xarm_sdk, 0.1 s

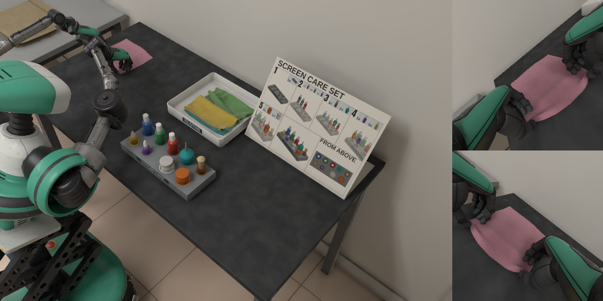R 672 219 16, 4 11 -99, 100 7 5, 17, tips 15 31 125, 21 63 126, 4 63 125, -12 63 121, -27 65 109. L 693 378 15, 0 -13 -99, -96 29 -4, 18, tips 15 -31 124, 21 -63 126, 3 -64 125, -13 -64 122, -27 -66 109. Base. Camera -169 -1016 1124, 52 41 -75, 63 -78 1
right.set_servo_cartesian([671.5, 218.6, 16.1, 177.2, -6.1, 94.2])
right.set_gripper_position(151)
right.move_thumb(15.0, 30.8, 124.5)
right.move_index(20.9, 62.9, 125.6)
right.move_middle(3.9, 62.9, 125.4)
right.move_ring(-12.4, 63.0, 121.4)
right.move_little(-27.2, 65.0, 109.4)
left.set_servo_cartesian([692.5, 378.1, 15.4, -177.8, -6.9, -106.9])
left.set_gripper_position(155)
left.move_thumb(14.7, -30.7, 124.4)
left.move_index(21.0, -62.6, 125.6)
left.move_middle(3.5, -63.8, 125.1)
left.move_ring(-12.7, -63.7, 121.8)
left.move_little(-27.2, -65.6, 109.4)
base.move(0.0, 0.0, 0.0)

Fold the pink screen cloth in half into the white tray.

right.set_servo_cartesian([669.2, 216.0, 17.5, 176.7, -5.4, 94.2])
right.set_gripper_position(107)
right.move_thumb(15.0, 34.4, 124.0)
right.move_index(20.9, 60.0, 125.6)
right.move_middle(3.9, 61.5, 125.3)
right.move_ring(-12.4, 59.0, 121.4)
right.move_little(-27.2, 61.0, 109.4)
left.set_servo_cartesian([690.1, 378.7, 16.8, -177.3, -6.1, -107.3])
left.set_gripper_position(116)
left.move_thumb(14.7, -33.7, 124.4)
left.move_index(21.0, -60.6, 125.1)
left.move_middle(3.6, -62.8, 125.6)
left.move_ring(-12.7, -59.2, 121.8)
left.move_little(-27.2, -61.1, 109.4)
base.move(0.0, 0.1, 0.0)
